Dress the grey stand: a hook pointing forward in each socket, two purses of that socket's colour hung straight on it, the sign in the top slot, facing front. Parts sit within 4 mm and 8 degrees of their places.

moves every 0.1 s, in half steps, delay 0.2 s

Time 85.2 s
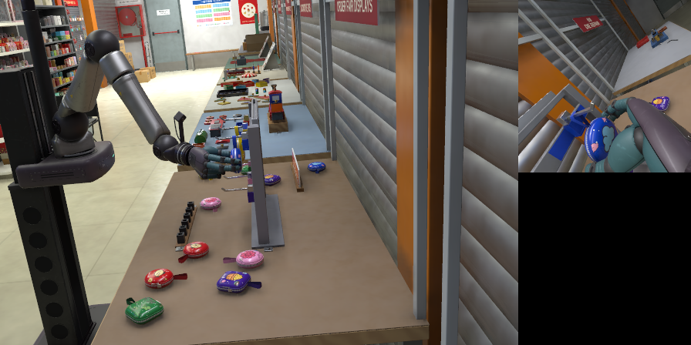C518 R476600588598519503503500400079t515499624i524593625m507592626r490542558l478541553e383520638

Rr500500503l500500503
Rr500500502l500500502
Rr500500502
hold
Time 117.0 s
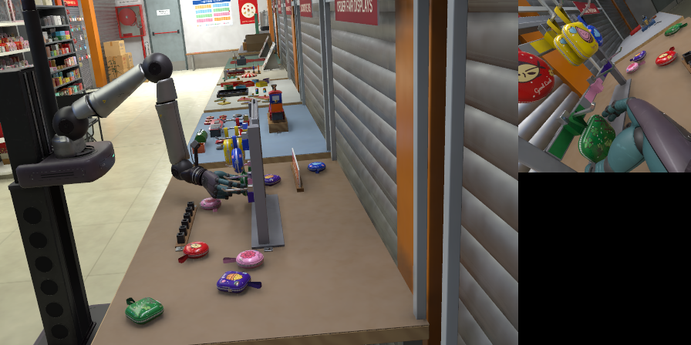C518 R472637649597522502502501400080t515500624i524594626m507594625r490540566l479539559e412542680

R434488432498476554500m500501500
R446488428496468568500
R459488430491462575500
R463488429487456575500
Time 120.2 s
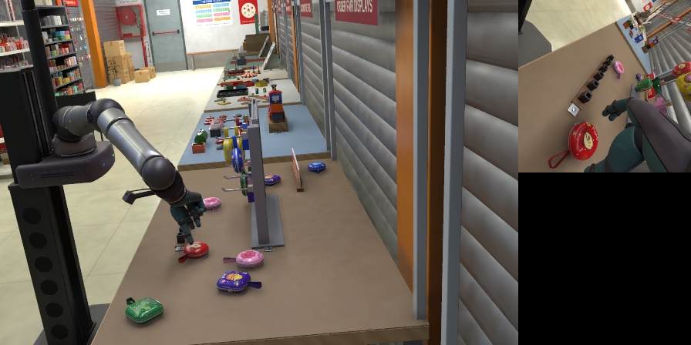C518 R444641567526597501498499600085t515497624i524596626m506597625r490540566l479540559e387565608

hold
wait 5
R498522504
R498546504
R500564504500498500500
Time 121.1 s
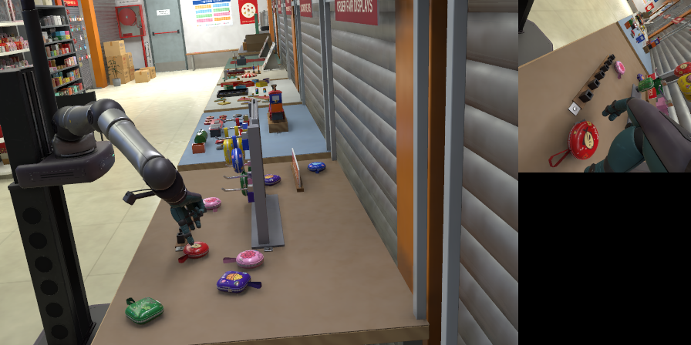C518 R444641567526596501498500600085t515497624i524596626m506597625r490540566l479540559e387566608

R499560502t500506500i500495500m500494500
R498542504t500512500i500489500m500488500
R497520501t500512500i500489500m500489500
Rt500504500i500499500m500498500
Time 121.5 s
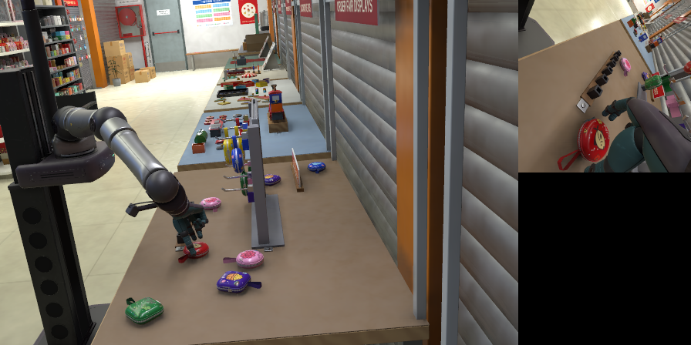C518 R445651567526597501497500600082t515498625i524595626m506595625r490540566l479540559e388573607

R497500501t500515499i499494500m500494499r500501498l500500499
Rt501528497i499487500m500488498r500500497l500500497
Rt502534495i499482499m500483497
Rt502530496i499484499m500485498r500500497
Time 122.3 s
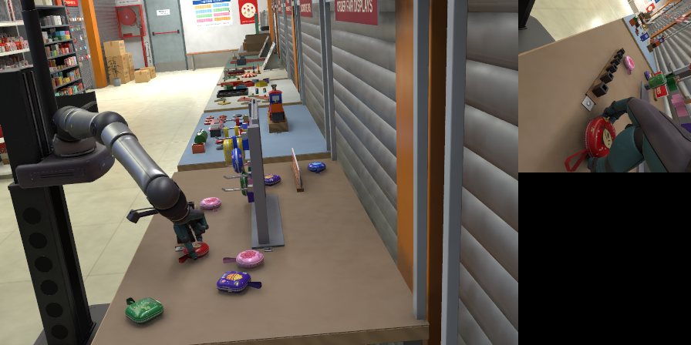C518 R444653567526597501497500600062t515509625i524586626m506586625r491540561l479540556e388574607

R495420537475466476500t501519498i499490499m500490498r499501497l500500498e502352546
R493426560466454468500t501518499m500491499l500500498e504332576
R492440577459448465500t501516499i499492500m500492499e499336593
R491454590455444463500t501515499i499493500m500493499r500501499l500501499e484348596
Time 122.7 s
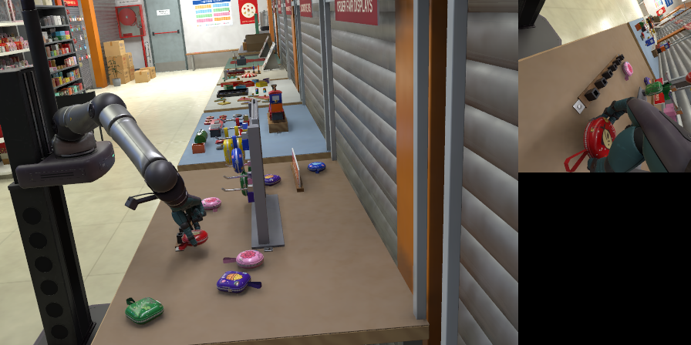C518 R445643569533594497488508599062t515508624i524586625m506585625r490540558l479541553e388558611

R490464598452444464500t501515499l500501499
R491468601451444463500r500501499
R493470602451444463500r500501499
R495468602450444465500r500501499
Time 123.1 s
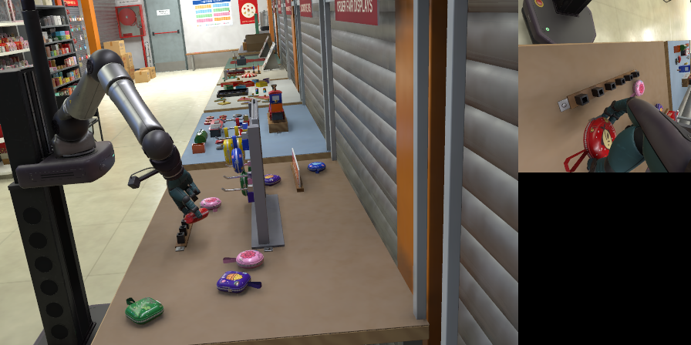C518 R445633583556582487462539584063t515508625i524586625m506585625r490541557l478541551e386530627

R497466601448446464500
R500462600446448463500
R501460598446448463500e424442543
R501456597445448465500e421452526
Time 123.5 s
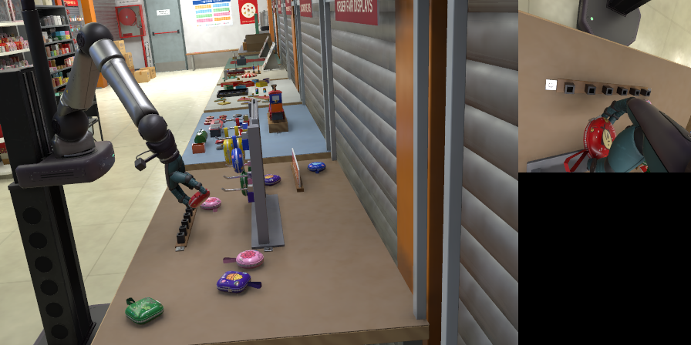C518 R446627601577562487452571552063t516508625i524586625m506585625r490542556l478542551e377513642

R503454593445450465500
R505454583450456469500
R504460570457464474500
R505462559460468476500
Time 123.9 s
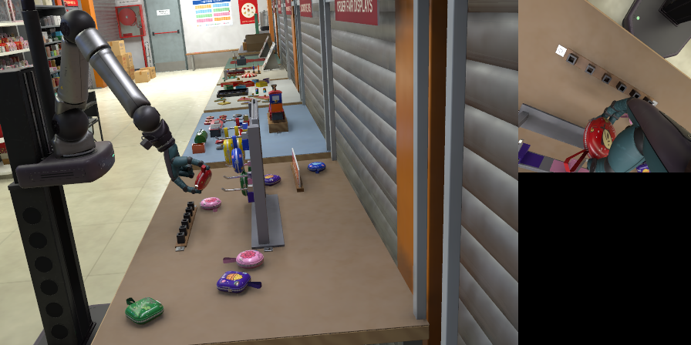C518 R447619619592540497460591510063t516508625i524586625m506585625r490542556l478542551e363504647

R506462555464470478500e429520417
R507458553464470478500e437528414
R512450558462470477500e453526432
R519442567459468473500e470520454
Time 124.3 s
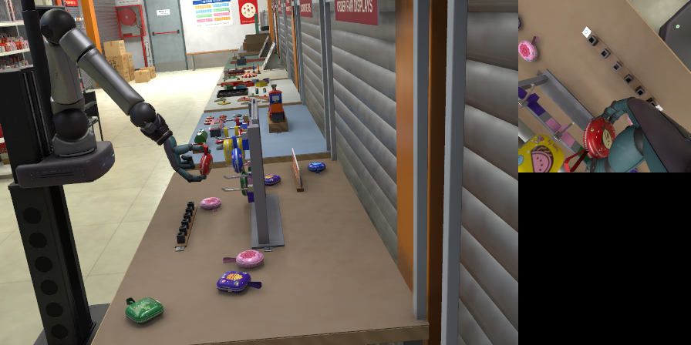C518 R448612631596527508475595479063t516508625i524586625m506585625r490542556l478542551e351503639

R524440570461470474500
R530446561471478481500
R528460545483488488500
R519476526
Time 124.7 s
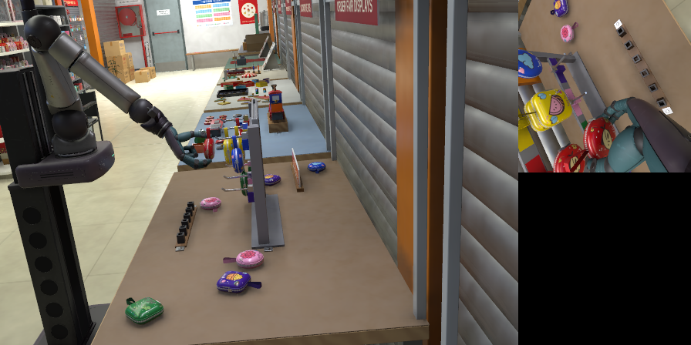C518 R451603642596517521495588453063t516508625i524586625m506585625r490542556l478542551e345506631

hold
hold
hold
hold
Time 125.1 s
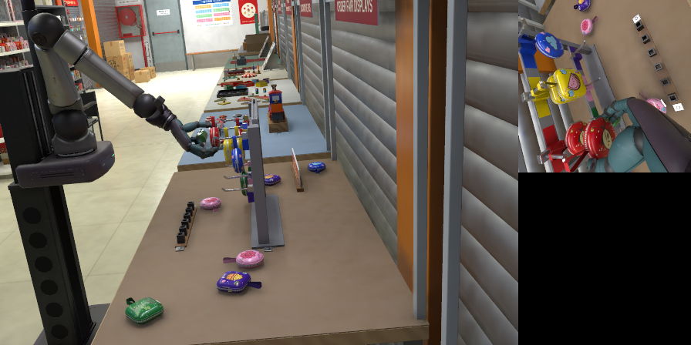C518 R455597648596514524502585447063t516508625i524586625m506585625r490542556l478542551e346505634

hold
R498500499
hold
R499502497
hold
R498500499
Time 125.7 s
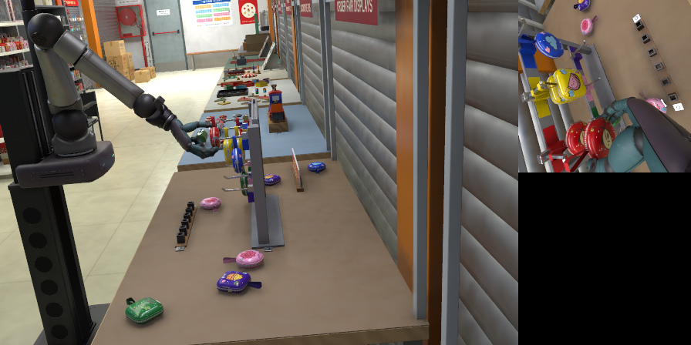C518 R455597648596513524502585447063t516508625i524586625m506585625r490542556l478542551e346505634

hold
hold
R506500501
R514500502
R523500501
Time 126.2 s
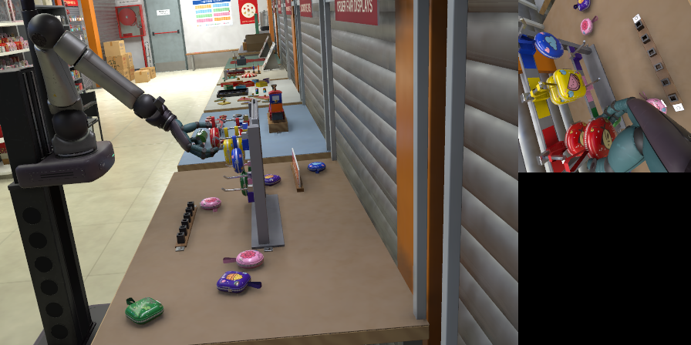C518 R455598648596513524502585447063t516508625i524586625m506585625r490542556l478542551e346505633

R528500501
R530500502
R530502502501500498500
R526504500500500496500
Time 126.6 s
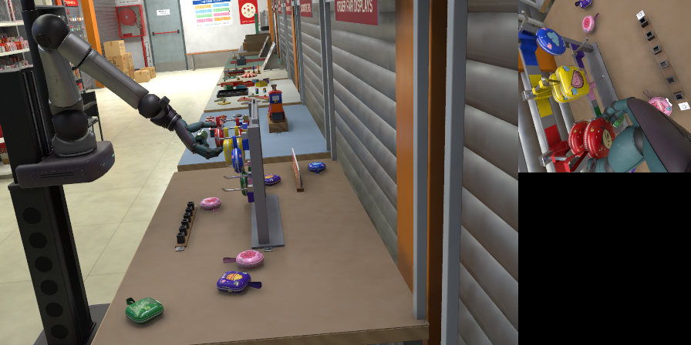C518 R460598648596513524502585447063t516508625i524586625m506585625r490542556l478542551e350506633

R524508500501500494500
R522510499501500494500
R522512501501500494500
R514510502
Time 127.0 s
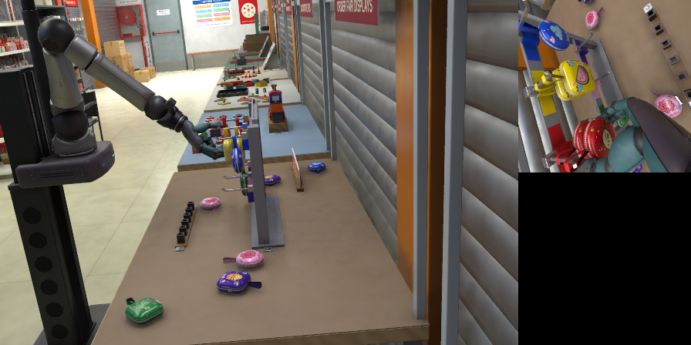C518 R465599648596511525504585447063t516508625i524586625m506585625r490542556l478542551e354509630

hold
R500504500
Rt501511500i499494500m500495500
Rt500504500i500498500m500498500
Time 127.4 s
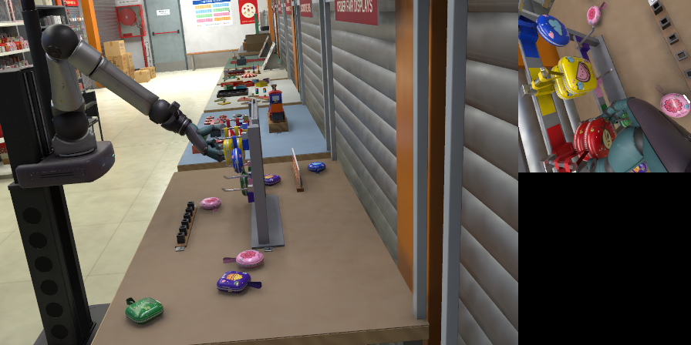C518 R467601648596509525506585447063t516508625i524586625m506585625r490542556l478542551e358513626

R497500501t500499500i500501500m500501500
Rt500497500i500504500m500503500
Rt500496500i500505500m500505500
Rt500493500i500507500m500508500r500500503l500498504
Rt500495500m500506500r500499504l500499503
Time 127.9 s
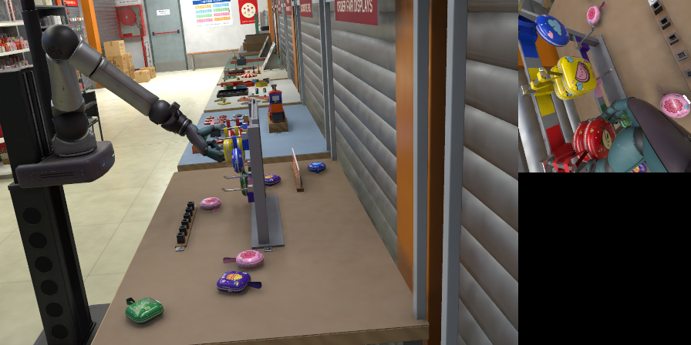C518 R467601648597509525506585447067t516505625i524587625m506587625r490542556l478542551e358514625

Rr500498507l501498506
Rr500500504
Rr500500504l500500503
Rr500500502l500500502
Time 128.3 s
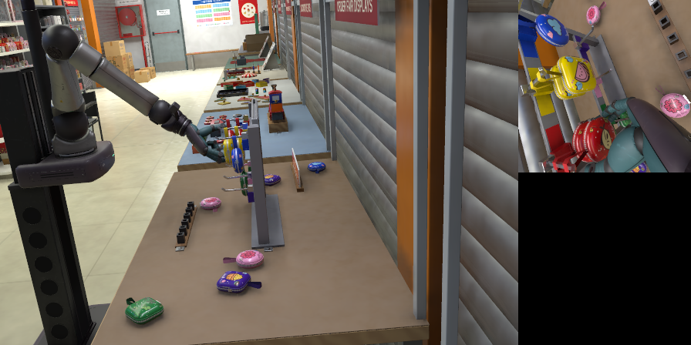C518 R467601648596509525506585447080t516499625i524594626m506594625r490541560l478540555e358514625

Rr500500502l500500502
Rr500500502
Rr500499501
R494498499r500499501
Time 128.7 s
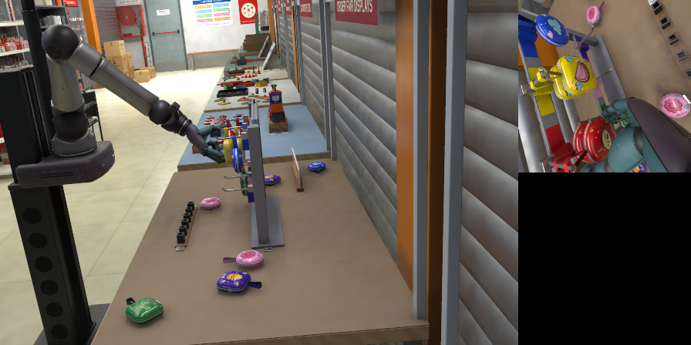C518 R467601648596509525506585447080t516499625i524594625m506594625r490541564l478539559e358514625

R472498499
R448498499504500502500t499498500i500502500m500503500e458492492
R436508496518506508500e448488495
R441522496538512517500m500502500e453486503
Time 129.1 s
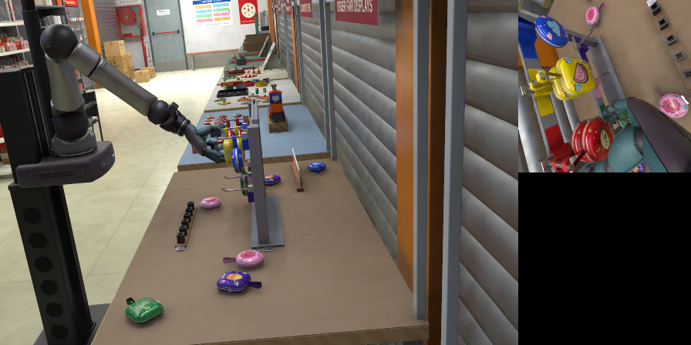C518 R465601648596509525505585447080t516499625i524594625m506594625r490540566l478539559e357513625

R457536499557520525500e474480519
R470540500569528528500e497472538
R480542502572536529500e518466558
R485542504570542529500e539460587
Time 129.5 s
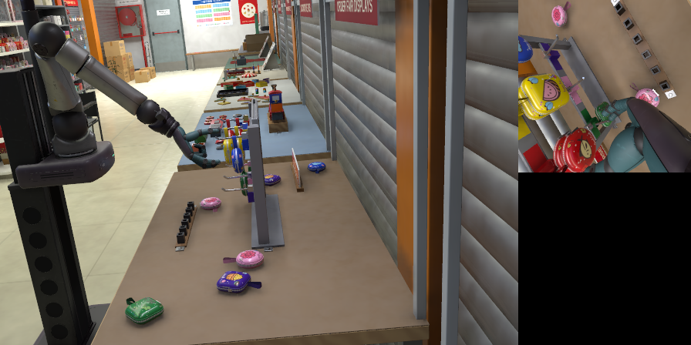C518 R455606647597514519492595470084t515497625i524596626m506597625r490540566l478539559e349511626

R489538506569546526500e555460609
R488536508565550526500e558466608
R487534510562554527500
R486538511562556529500
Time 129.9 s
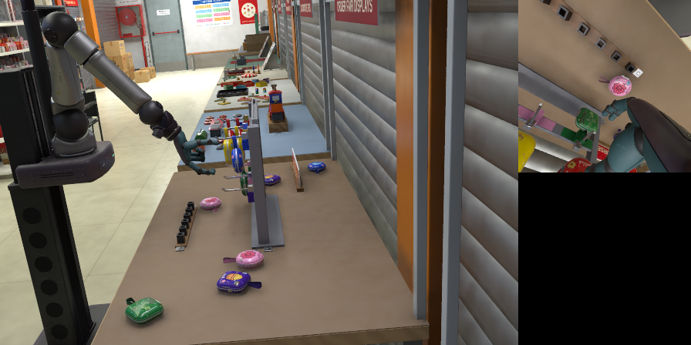C518 R453614647597526503474595517084t515497625i524596626m506597625r490540566l478539559e355505638

R486538511559560530500
R486538511556560531500
R485536513555560533500
R486534516555560533500
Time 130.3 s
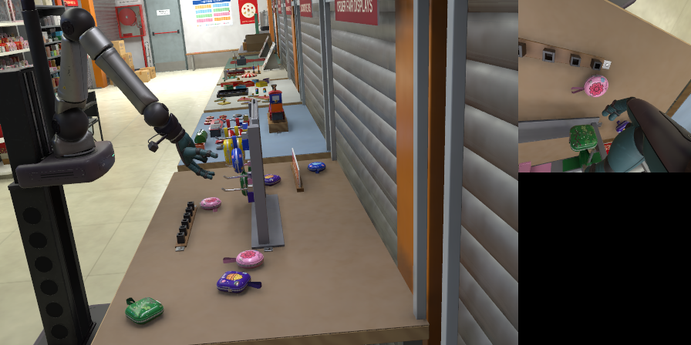C518 R451621649588545483473576559084t515497625i524596626m506597625r490540566l478539559e364503651

R486534518555562535500
R488534517554560537500
R489534515555558539500
R490534513554556541500
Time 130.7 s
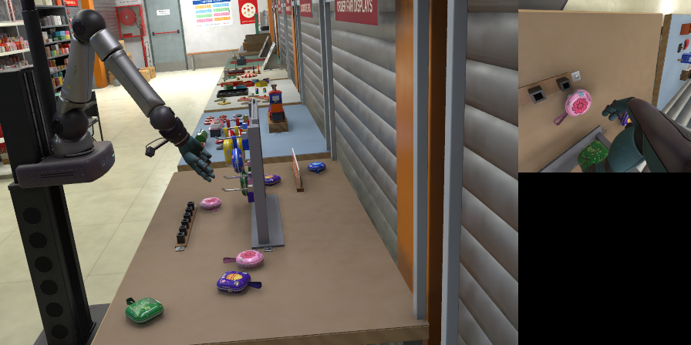C518 R448628651568568473488547588084t515497625i524596626m506597625r490540566l478539559e371505654

R493534510554550541500e547534481
R495534507549544539500e547540472
R497536501541532531500
R498534499531522524500
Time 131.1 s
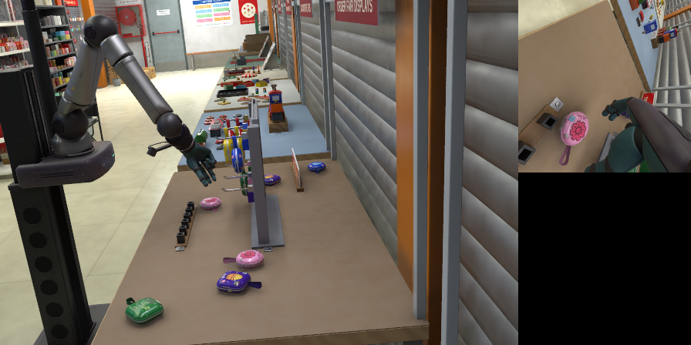C518 R446635654540590482511515598084t515497625i524596626m506597625r490540566l478539559e379509654

R498524499518512514500
hold
hold
hold
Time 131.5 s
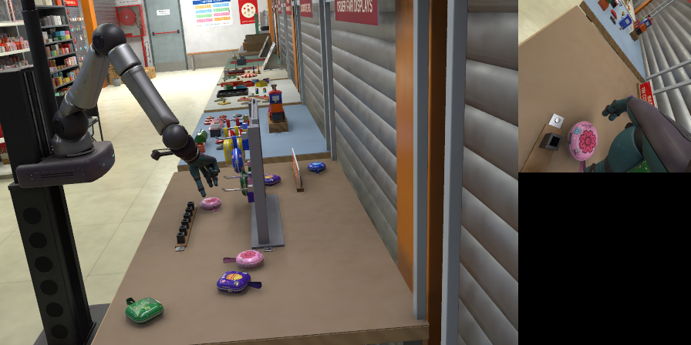C518 R445641654525597494523500597084t515497625i524596626m506597625r490540566l478539559e385516649

R498524499
R498548499
R498564499
R498560499501498498500t500505500i499495500m500494500
R497542501t500511500i499488500m500488500
